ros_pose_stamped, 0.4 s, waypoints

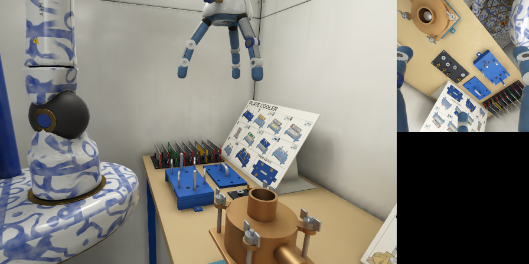R 329 -221 1235, 0 0 -100, 0 100 0, 142, tips 0 -82 147, 71 41 147, -71 41 147. Base. Camera 24 -568 1232, 56 79 -25, 82 -57 2
pose: {position: {x: 0.3285, y: -0.2213, z: 1.2352}, orientation: {x: 0.000, y: -1.000, z: 0.000, w: 0.000}}
gripper: {position: 0.1421}
thumb: {thumb_x: 0.0000, thumb_y: -0.0818, thumb_z: 0.1467}
index: {index_x: 0.0707, index_y: 0.0408, index_z: 0.1467}
middle: {middle_x: -0.0707, middle_y: 0.0408, middle_z: 0.1467}
base: {forward: 0.0000, left: 0.0000, turn_left: 0.000}

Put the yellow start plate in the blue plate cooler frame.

pose: {position: {x: 0.3388, y: -0.2181, z: 1.2297}, orientation: {x: -0.017, y: -1.000, z: -0.001, w: -0.002}}
gripper: {position: 0.1371}
thumb: {thumb_x: 0.0000, thumb_y: -0.0743, thumb_z: 0.1467}
index: {index_x: 0.0642, index_y: 0.0373, index_z: 0.1467}
middle: {middle_x: -0.0642, middle_y: 0.0373, middle_z: 0.1467}
base: {forward: -0.0006, left: 0.0008, turn_left: 0.000}
